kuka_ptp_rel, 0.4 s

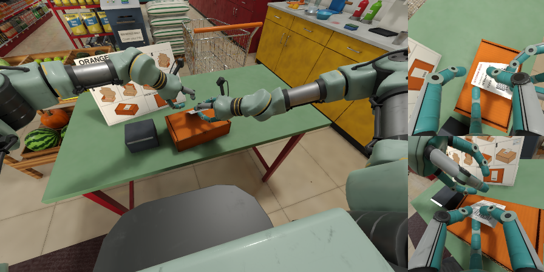R joints 105 52 -128 122 1 -22 -120, 549 -119 155, 62 66 -43, 28 -70 -66, 16, tips 0 -16 147, 14 8 146, -13 8 147. L joints 97 17 -100 84 -103 51 -62, 618 -77 168, 33 -55 -77, -54 -78 32, 45, tips 0 30 147, 26 -15 147, -27 -15 147. Torso joints 318. Base. Camera 101 -20 547, 62 -16 -77, -25 -97 0

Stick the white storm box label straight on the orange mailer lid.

R: PTP_REL {A1 -5.44, A2 0.89, A3 2.14, A4 -0.05, A5 -3.54, A6 -1.38, A7 0.41}
R: GRIP(16.2)
R: SET_middle({middle_x -1.2, middle_y 0.0, middle_z 0.0})
